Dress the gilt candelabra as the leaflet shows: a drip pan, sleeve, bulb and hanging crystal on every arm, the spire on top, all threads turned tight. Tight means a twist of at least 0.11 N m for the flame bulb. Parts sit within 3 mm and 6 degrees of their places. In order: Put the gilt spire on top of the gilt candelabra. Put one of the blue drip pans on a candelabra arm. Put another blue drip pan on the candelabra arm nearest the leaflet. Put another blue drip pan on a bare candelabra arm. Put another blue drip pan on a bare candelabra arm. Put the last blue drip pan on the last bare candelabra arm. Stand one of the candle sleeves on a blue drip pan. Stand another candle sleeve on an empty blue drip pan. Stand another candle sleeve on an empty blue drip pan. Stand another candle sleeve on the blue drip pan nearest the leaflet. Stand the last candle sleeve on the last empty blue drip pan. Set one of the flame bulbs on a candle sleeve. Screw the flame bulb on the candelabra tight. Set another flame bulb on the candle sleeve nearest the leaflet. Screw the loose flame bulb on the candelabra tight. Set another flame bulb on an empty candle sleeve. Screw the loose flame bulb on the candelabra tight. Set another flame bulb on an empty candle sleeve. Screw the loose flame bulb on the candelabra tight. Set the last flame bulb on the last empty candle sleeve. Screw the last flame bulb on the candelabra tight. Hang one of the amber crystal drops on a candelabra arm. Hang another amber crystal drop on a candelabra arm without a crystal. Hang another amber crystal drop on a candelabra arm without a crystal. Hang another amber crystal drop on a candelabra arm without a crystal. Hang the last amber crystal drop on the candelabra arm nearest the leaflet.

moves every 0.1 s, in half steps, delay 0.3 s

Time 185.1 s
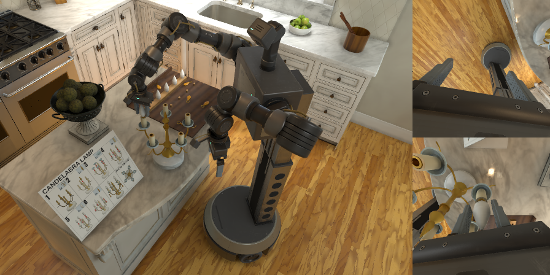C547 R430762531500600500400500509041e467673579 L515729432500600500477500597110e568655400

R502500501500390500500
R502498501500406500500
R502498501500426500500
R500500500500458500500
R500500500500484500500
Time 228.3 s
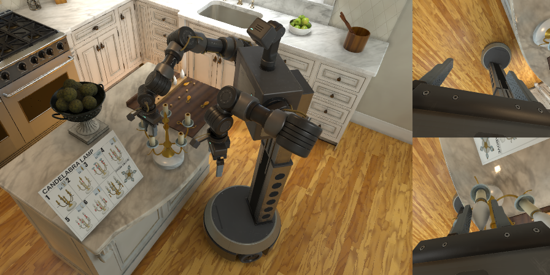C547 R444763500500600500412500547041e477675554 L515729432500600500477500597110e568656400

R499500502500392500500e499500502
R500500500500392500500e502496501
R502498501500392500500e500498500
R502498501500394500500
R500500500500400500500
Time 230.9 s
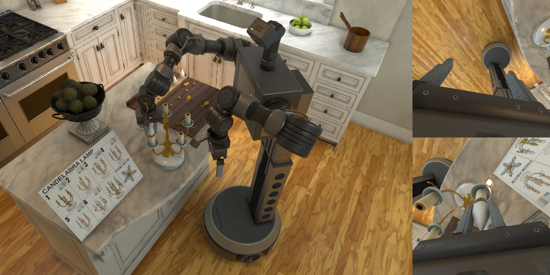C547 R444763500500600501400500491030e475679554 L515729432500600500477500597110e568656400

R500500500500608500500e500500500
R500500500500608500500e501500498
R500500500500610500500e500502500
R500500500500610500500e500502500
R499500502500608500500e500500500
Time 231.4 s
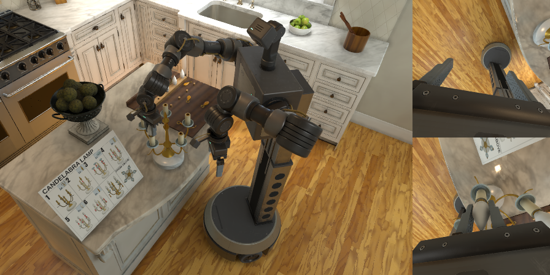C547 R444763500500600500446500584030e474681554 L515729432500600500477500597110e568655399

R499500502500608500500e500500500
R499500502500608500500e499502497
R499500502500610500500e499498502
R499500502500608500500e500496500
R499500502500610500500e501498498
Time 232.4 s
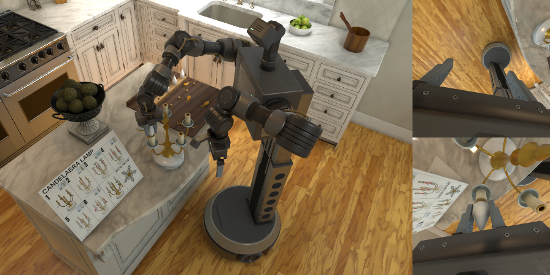C547 R444763500501600500599500515030e473681555 L515729432500600500477500597110e568656400

R499500502500608500500e497502501
R499500502500608500500e497502501
R499500502500600500500
R499500502500582500500
R499500502500556500500
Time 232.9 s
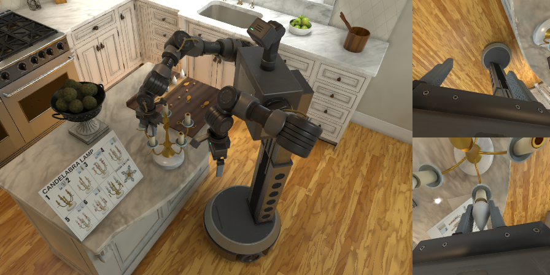C547 R444764500500600500568500426030e473682555 L515729432500600500477500597110e568655400

R499500502500526500500
hold
hold
R499500502500500500511
hold
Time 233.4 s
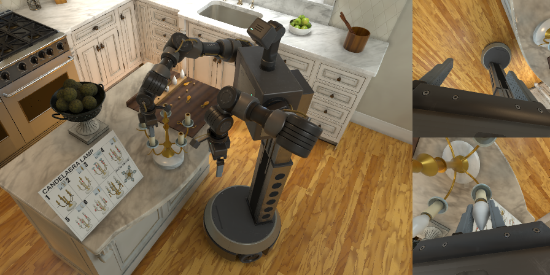C547 R444764500500600500539500408030e472684555 L515729432500600500477500597110e568656400

hold
hold
R502500501500494500500
R503498499500472500500e506486502
R501498498500446500500
R500500500500422500500
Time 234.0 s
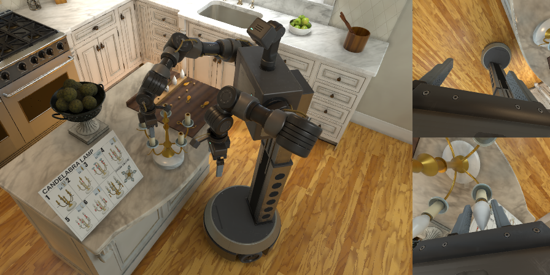C547 R444764500500600499542499409041e472684555 L515729432500600500477500597110e568656400

R500500500500402500500
R500500500500394500500
R502500501500392500500e516472497
R502498501500394500500
R501498503500394500500e509484499
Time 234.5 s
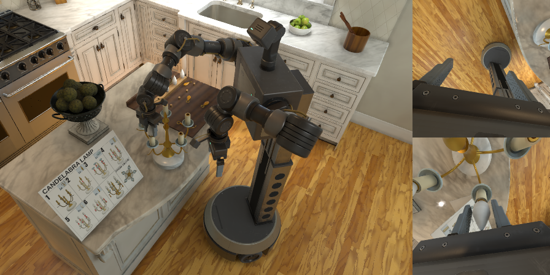C547 R444764500501600500595499468041e474680554 L515729432500600500477500597110e568656400

R501500503500394500500e502496501
R499500502500394500500e500500500
R498500499500392500500e501502498
R498500499500392500500e501500498
R500500500500392500500e500500500
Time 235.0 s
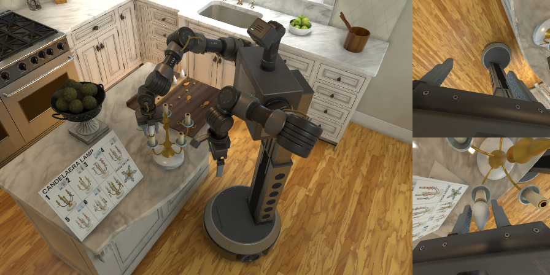C547 R444764500501600500585499553041e477676554 L515729432500600500477500597110e568656400

R502498501500394500500e500498500
R502500501500394500500e500500500
R500500500500392500500e500502500
R500500500500390500500e499502502
R500500500500392500500
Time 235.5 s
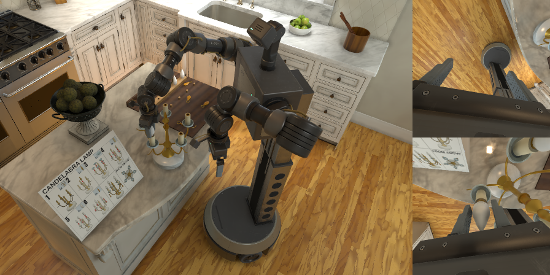C547 R444763500500600501503499600041e477676553 L515729432500600500477500597110e568655399

R499500502500392500500e501496503
R499498502500392500500e499500504
R500500500500392500500e497502503
R500500500500392500500e497502501
R500500500500392500500e499500502
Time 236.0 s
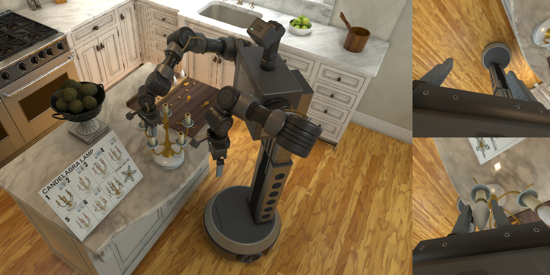C547 R444764500500600501418500558041e477676553 L515729432500600500477500597110e568656400

R500500500500394500500e501498503
R500498500500392500500e499498502
R500498500500392500500e499500502
R500500500500392500500e499500502
R499500502500396500500
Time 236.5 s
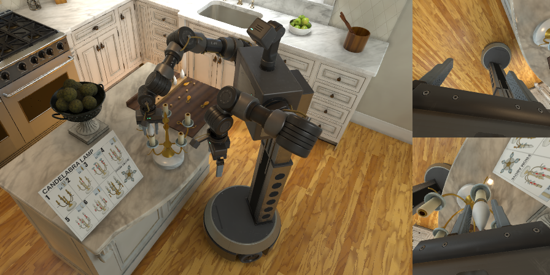C547 R444763500499600500411499454041e477675554 L515729432500600500477500597110e568656400

R499500502500410500500
R502500501501430498500
R502500501500462500500
R500500500500486500500
R500500500
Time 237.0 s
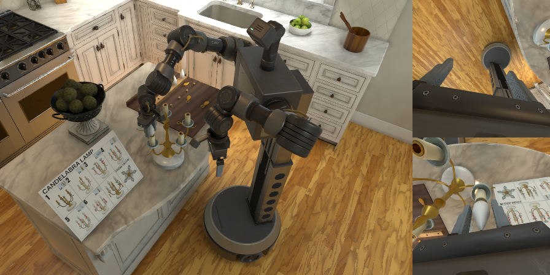C547 R444763500500600500470500404041e478673554 L515729432500600500477500597110e568656400

hold
hold
R500500500500500500484
hold
hold
hold
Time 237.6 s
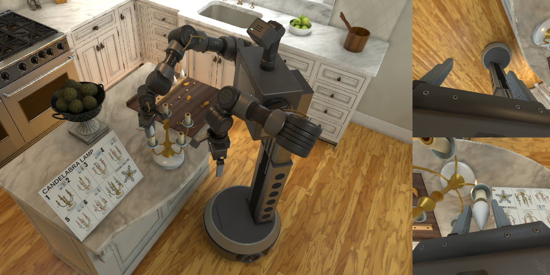C547 R444764500500600500473500404041e479673553 L515729432500600500477500597110e568656400

hold
hold
R500500500500514500500
R500500500500540500500
R500500500500568500500
R500500500500590500500
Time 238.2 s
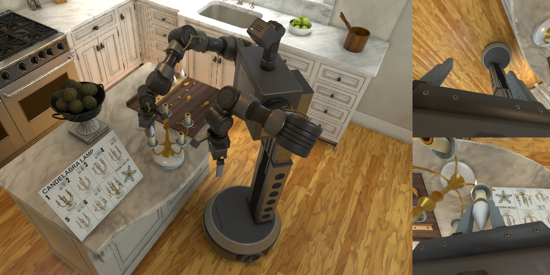C547 R444764500500600500469500405030e478673553 L515729432500600500477500597110e568656400

R500500500500604500500
R500500500500610500500
R500500500500610500500
R500500500500608500500
R500500500500608500500
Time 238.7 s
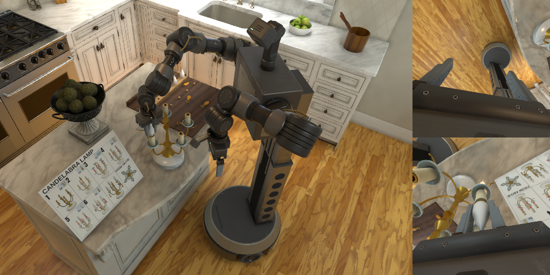C547 R444764500500600500410500457030e475678554 L515729432500600500477500597110e568656400

R500500500500608500500e496510499
R500500500500606500500e501500498
R500500500500608500500e501500498
R500500500500608500500e500500500
R500500500500608500500e502498501
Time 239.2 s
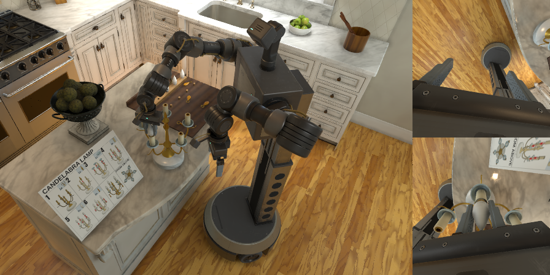C547 R444764500500600500414500551030e473682554 L515729432500600500477500597110e568656400

R500500500500608500500e502496501
R499500502500608500500e500498500
R499500502500608500500e499498502
R499500502500610500500e499502497
R499500502500610500500e500500500
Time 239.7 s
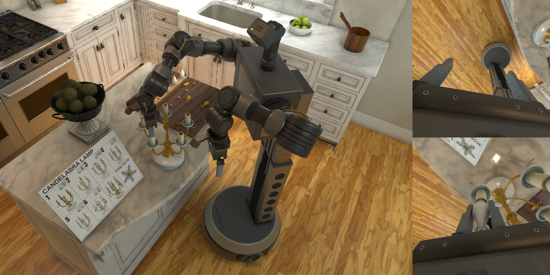C547 R444764500501600500495500600030e474682554 L515729432500600500477500597110e568656400

R499500502500608500500e500500500
R499500502500608500500e498502499
R499500502500608500500e498502499
R499500502500608500500e500498500
R499500502500608500500e500498500
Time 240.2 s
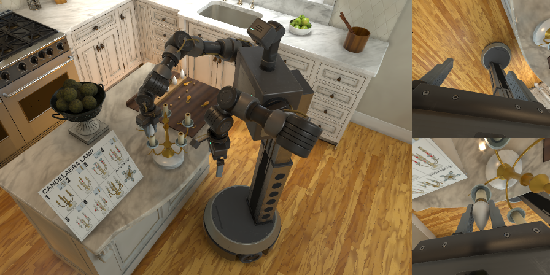C547 R444764500501600500575500566030e473682554 L515729432500600500477500597110e568656400

R499500502500610500500e498502499
R499500502500610500500e498502499
R499500502500608500500e500500500
R499500502500608500500
R499500502500600500500e499500502
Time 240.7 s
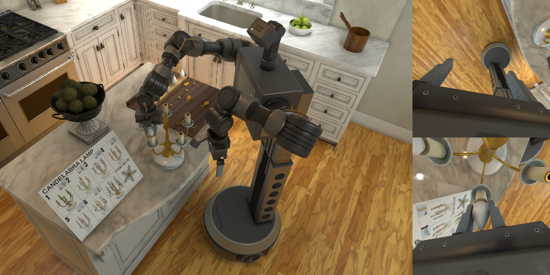C547 R444764500500600500596499473030e473682555 L515729432500600500477500597110e568656400

R499500502500582500500
R499500502500556500500
R499500502500526500500
hold
hold
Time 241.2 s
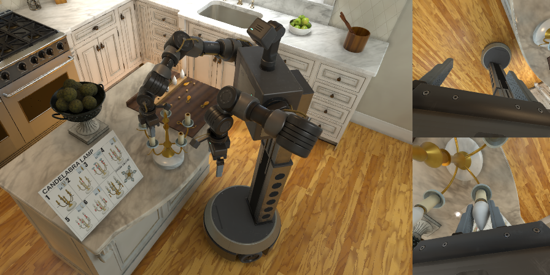C547 R444764500500600500541500409030e473683555 L515729432500600500477500597110e568656400

R500500500500502500511
hold
hold
hold
R502500501500498500500
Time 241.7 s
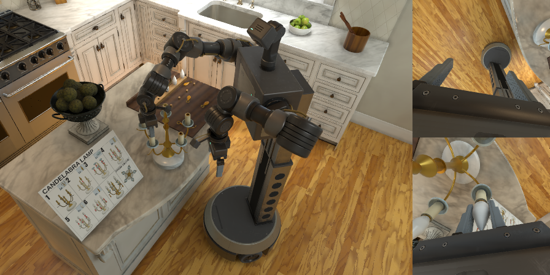C547 R444764500500600500538500407039e473683555 L515729432500600500477500597110e568656400

R502500501500484500500
R500500500500470500500
R500498500500464500500
R499498502500466500500
R500500500500476500500
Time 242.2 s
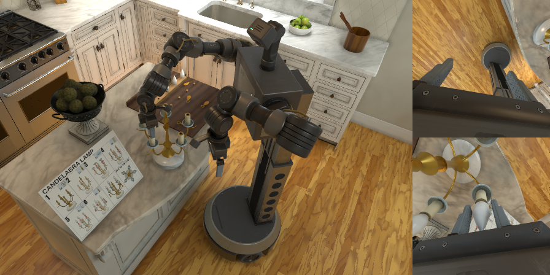C547 R444764500500600500547500412041e473683555 L515729432500600500477500597110e568656400

R500500500
hold
hold
hold
R499500502500500500484
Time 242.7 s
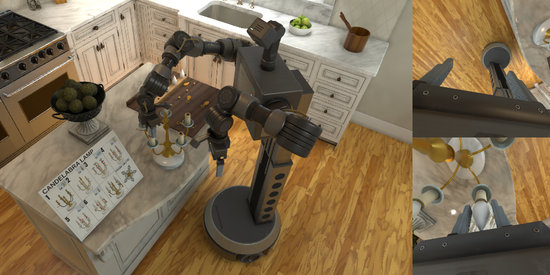C547 R444764500500600500562500421041e473682554 L515729432500600500477500597110e568656400

hold
hold
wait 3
R499500502500512500500
R499500502500530500500
R500500500500544500500
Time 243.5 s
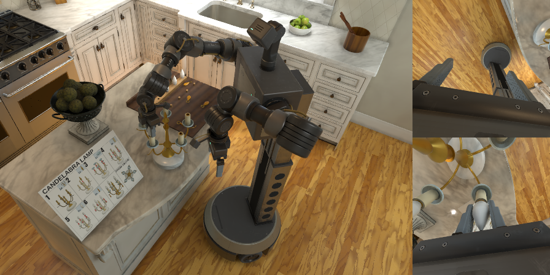C547 R444764500500600500562500421030e473682555 L515729432500600500477500597110e568656400

R500500500500548500500
R500500500500538500500e499502502
R500500500500520500500
hold
hold
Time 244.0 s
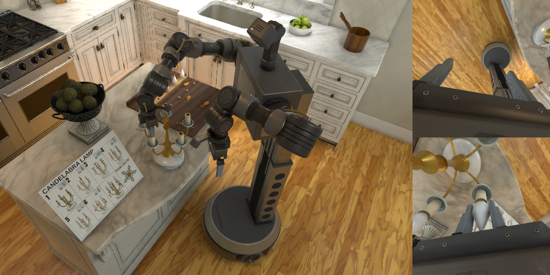C547 R444764500500600500534500406030e472684555 L515729432500600500477500597110e568656400

hold
R501500503500502500516
hold
hold
R500500500
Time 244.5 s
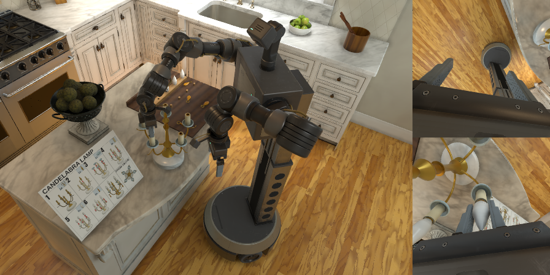C547 R444764500500600500532500405030e472683555 L515729432500600500477500597110e568656400

hold
hold
R500492500
R500484500
R502470501
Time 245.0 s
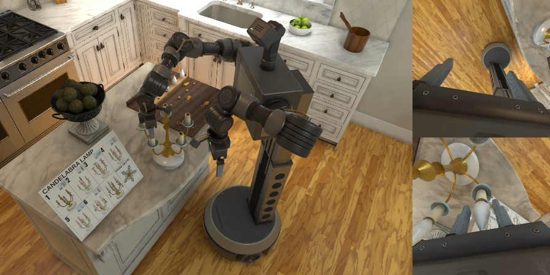C547 R444764500500600500531500405046e472684555 L515729432500600500477500597110e568656400

R502456501500498500500e516468497
R499438502500496500500e526450498
R501426504500490500500
R504422518500482500500
R505428535500478500500e515440537
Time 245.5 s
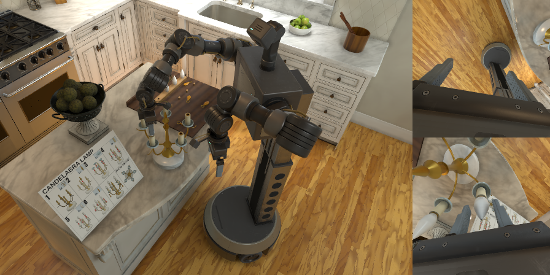C547 R444753500500600500533500406046e476677554 L515729432500600500477500597110e568656400

R504448561500476500500e500442566
R505468582500474500503e488452589
R505492595501472498500
R505506601501470498500
R504520605501468498500
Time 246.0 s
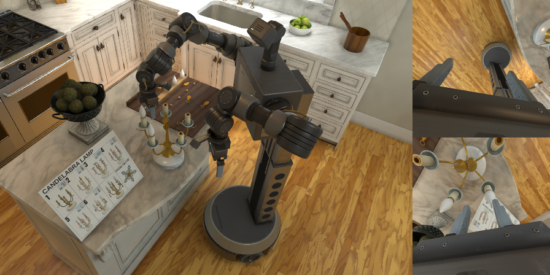C547 R445739514499600500553500415046e478662567 L515729432500600500477500597110e568656399

R502526604500468500500
R500534608500468500500e487500605
R500538608500468500500e494504597
R500540610501468498500e496510596
R499542608501468498500
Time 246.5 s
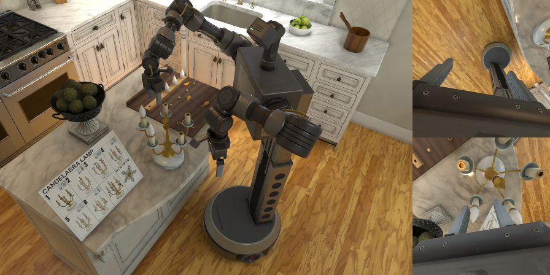C547 R446745539500600499573500432049e472660595 L515729432500600500477500597110e568656399

R497544607502466501500
R497546605502468501503
R496546602500468500500
R496548602500468500500e503544590
R495550606500468500500
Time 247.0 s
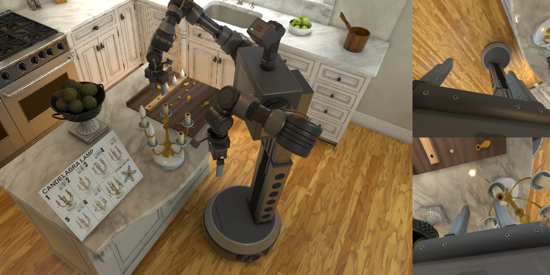C547 R445756568500600500590500457049e472665621 L515729432500600500477500597110e568656400

R495550606502468501500
R494550604502468501500e517552580
R494550602502468501500
R494552602500468500500
R494552602500468500500
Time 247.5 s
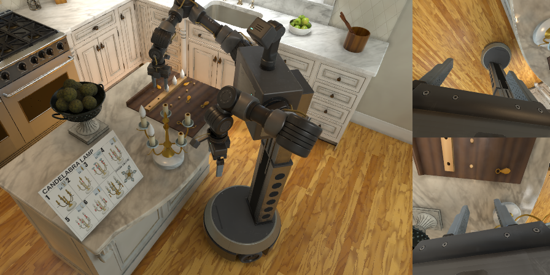C547 R444771598500600500599500488052e474677644 L515729432500600500477500597110e568656399

R495554604502468501500
R495554600502470501500e529554557
R495556600500470500500e533562558
R497556601500468500503e535558552
R497556599502468501500e535552546
